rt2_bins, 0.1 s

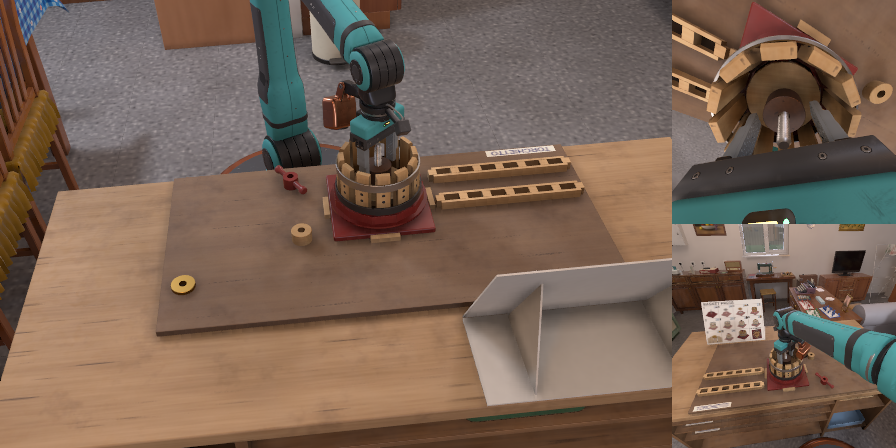R 495 222 127, 0 0 -100, 71 -70 0, 70. Camera 1721 183 1049, -75 -3 -66, 0 100 -4

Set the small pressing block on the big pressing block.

0 129 126 143 128 128 128 93
